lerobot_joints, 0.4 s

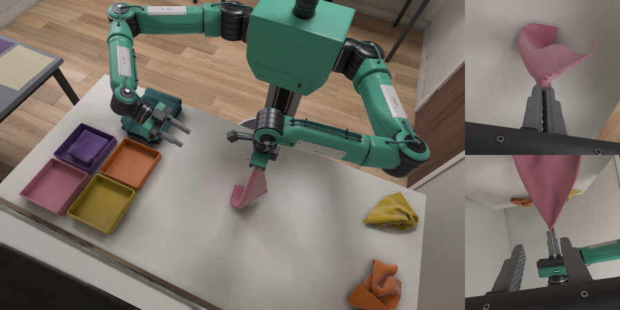R joints 95 63 -96 100 -26 57 -76, 574 -202 299, -3 91 -41, -100 -3 1, 43. L joints 96 26 -82 100 97 -98 -8, 554 54 278, 0 -1 -100, -99 -11 0, 3. Torso joints 609. Base. Camera 976 118 1049, -47 -17 -86, -41 91 4
{"right_j1.pos": 94.6, "right_j2.pos": 63.0, "right_j3.pos": -96.2, "right_j4.pos": 100.3, "right_j5.pos": -25.9, "right_j6.pos": 57.1, "right_j7.pos": -76.2, "right_grip.pos": 39, "left_j1.pos": 95.7, "left_j2.pos": 25.7, "left_j3.pos": -82.3, "left_j4.pos": 100.2, "left_j5.pos": 96.8, "left_j6.pos": -98.4, "left_j7.pos": -8.2, "left_grip.pos": 2, "t1.pos": 608.7, "forward.pos": 0.0, "left.pos": 0.0, "turn_left.pos": 0.0}

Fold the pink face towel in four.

{"right_j1.pos": 92.2, "right_j2.pos": 59.7, "right_j3.pos": -93.7, "right_j4.pos": 102.2, "right_j5.pos": -19.0, "right_j6.pos": 50.7, "right_j7.pos": -78.8, "right_grip.pos": 36, "left_j1.pos": 98.7, "left_j2.pos": 27.3, "left_j3.pos": -79.6, "left_j4.pos": 98.8, "left_j5.pos": 100.1, "left_j6.pos": -102.4, "left_j7.pos": -12.7, "left_grip.pos": 3, "t1.pos": 609.6, "forward.pos": 0.0, "left.pos": 0.0, "turn_left.pos": 0.0}
